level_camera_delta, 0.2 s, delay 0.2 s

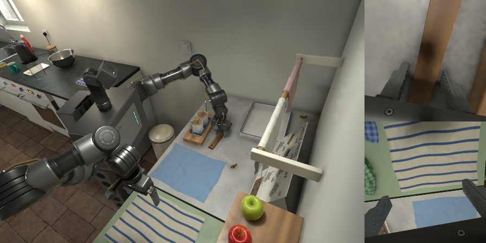R -244 695 410, 0 100 0, -89 0 45, 110. L 99 1011 984, 0 100 0, -80 0 60, 50. Base. Camera 1026, -10 66 75, 99 14 0

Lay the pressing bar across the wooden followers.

R500500500 L500500500500500500493 B500500500
